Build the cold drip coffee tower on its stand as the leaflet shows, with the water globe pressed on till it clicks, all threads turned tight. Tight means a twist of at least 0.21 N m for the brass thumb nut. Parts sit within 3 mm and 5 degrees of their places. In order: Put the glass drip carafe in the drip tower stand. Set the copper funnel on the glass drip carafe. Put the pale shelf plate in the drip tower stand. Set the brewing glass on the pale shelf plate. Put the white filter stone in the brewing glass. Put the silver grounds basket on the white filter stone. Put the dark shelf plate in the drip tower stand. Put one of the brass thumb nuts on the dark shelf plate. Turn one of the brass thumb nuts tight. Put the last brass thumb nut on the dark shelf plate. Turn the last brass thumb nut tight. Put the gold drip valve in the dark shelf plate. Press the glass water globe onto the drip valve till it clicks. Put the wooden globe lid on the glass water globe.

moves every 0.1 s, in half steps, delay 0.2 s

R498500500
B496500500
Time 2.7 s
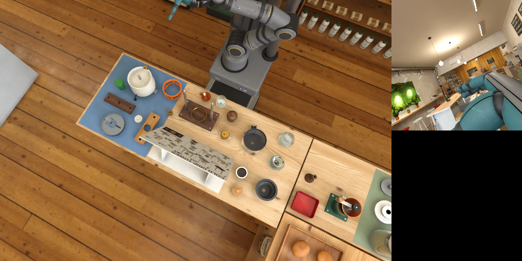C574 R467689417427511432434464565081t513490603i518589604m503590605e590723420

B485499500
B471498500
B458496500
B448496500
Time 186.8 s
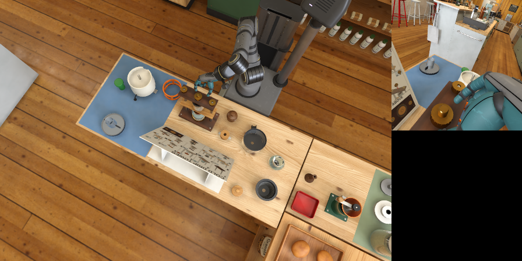C574 R505759366479589459409498542030t512510605i512568605m505537559e558754445

R609502419516458503500e499484463
R609518417516456503500e501486464
R611528419516456501500e501486464
R609540421516456501500e503486462
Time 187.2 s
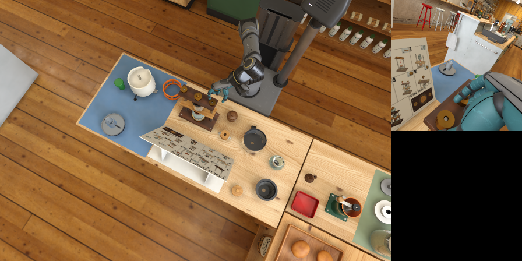C574 R521757355485592463403493522031t512510605i513569605m505537562e557751440

R608546423516456501500e505486460
R608552425516456503500e510486459
R608556427516456503500e513486456
R605558428516458503500
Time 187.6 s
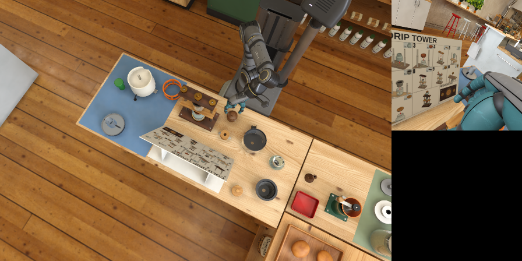C574 R539764342493595469400491496031t512510605i513569605m505537562e558749434

R605560428516458503500
R605562428516456503500
R605562428516456503500
R605562428516456501500
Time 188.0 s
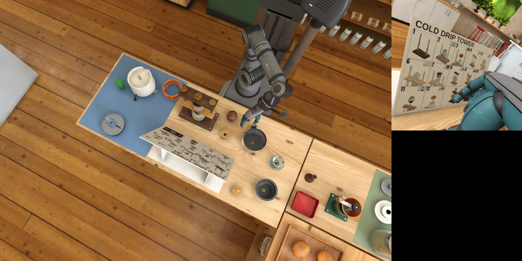C574 R557773330497597477404490472031t512510605i513569605m505537562e561747426

R605560428516456501500
R605560428516456501500
R607560431516456503500
R607560431516456503500
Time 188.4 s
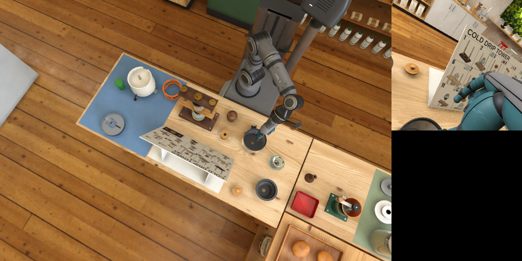C574 R574783319500599486414493449031t512510605i513569605m505537562e567745416

R605560430516456503500
R597554437514460503500
R584546445512464500500
R556530462508476500500
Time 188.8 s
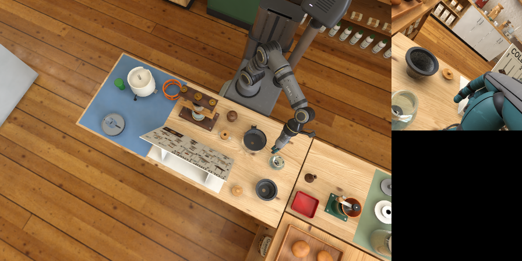C574 R592793308500600496429497429031t512510605i513569605m505537562e576746405

R528516479
hold
hold
hold
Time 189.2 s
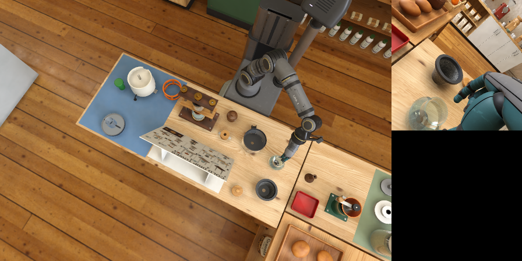C574 R601798302500600500439500421031t512510605i513569605m505537562e582749397

hold
hold
hold
R496498501
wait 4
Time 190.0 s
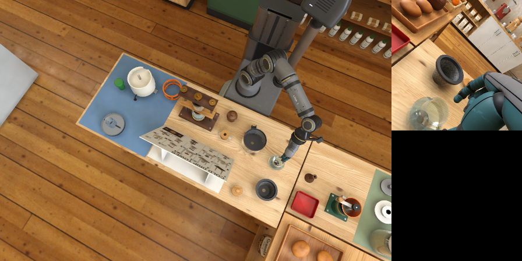C574 R601798302500600500439500421031t512510605i513569605m505537562e582749397

Ri500501500m500500501
Rt500495501i501506501m500500510
Rt500488501i504513501m499511530
Rt500483499i505515500m499537540
Rt500485498i506514498m500549532
Rm501541515
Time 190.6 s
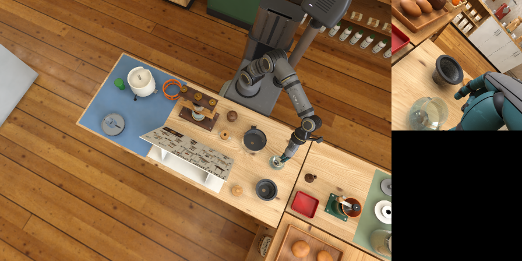C574 R601798302500600500439500421045t512502606i515579607m504540582e582749397

Rm501524502
hold
hold
R488518490t500509501i500495501m500496500
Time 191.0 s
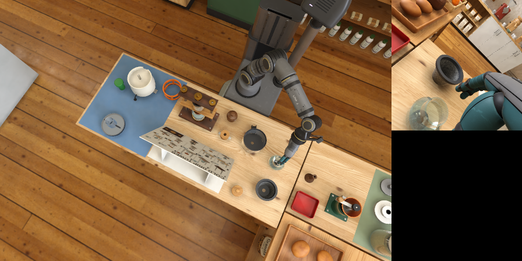C574 R601798302500600500439500421081t512490603i520588605m505587606e582749397

R478540477i500495501
R473564472
R475574473i500500499m500496500
R481574482i501502499m500496500
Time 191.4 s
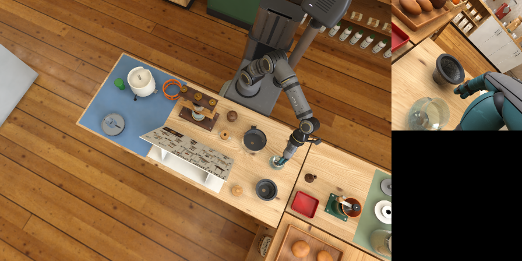C574 R599802300500600500439500421073t512498604i520581607m505585606e583749396

R490566490i501503498m500496499
R494544497i501503498
R496522499i500503498
Rt500503500i500507498m501499500
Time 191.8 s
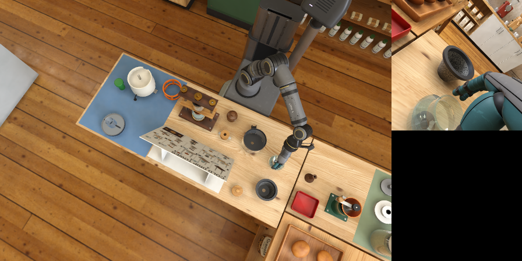C574 R596813298500600500439500421069t512499604i520579607m505581605e584750393

Rt500508501i500505499m500497501
Rt500499500i500503498m500500501
Rt500497500
Rt500501500i500499499m500495500
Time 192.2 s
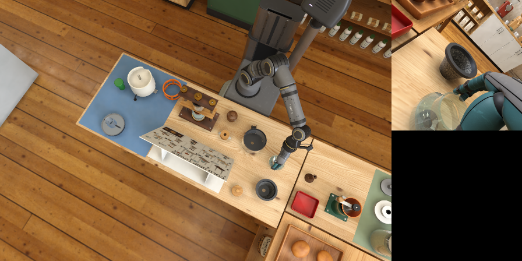C574 R596815297500600500439500421065t512503605i520582606m505579605e584750392

Ri500497500m500496500
Ri500495500m500496500
Rt500503500m500495500
Rt500503500i500496500
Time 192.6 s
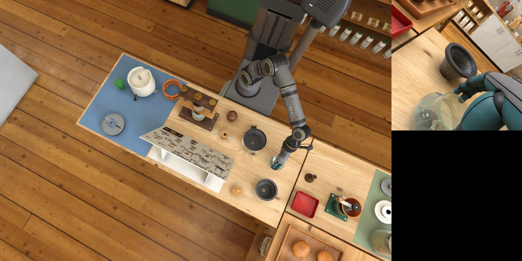C574 R596815297500600500439500421063t512503605i520580606m505576606e584750392

Ri500496500m500495500
Rt500503500i500496500m500495500
Rt500503500i500496500m500495500
Rt500503500i500496500m500500499
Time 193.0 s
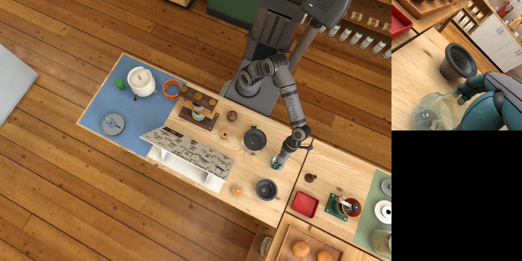C574 R596815297500600500439500421055t513506605i520575606m505571606e584750392

Rt500503500i500496500
Rt500498500i500496500
Ri500495500
Rt501511499i500495500m500494500
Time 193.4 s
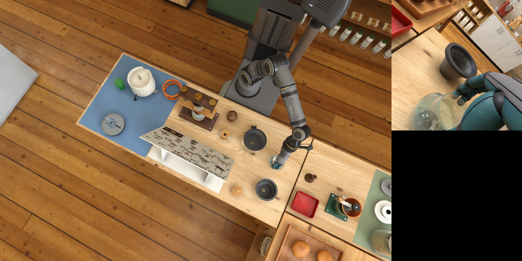C574 R596815297500600500439500421050t513508605i520570605m505570605e584750392

Rt502525496i499490499m500488498
Rt503535491i499485497m500484496
Rt502532492i499483497
R496486501t502534490i498480496m500482495
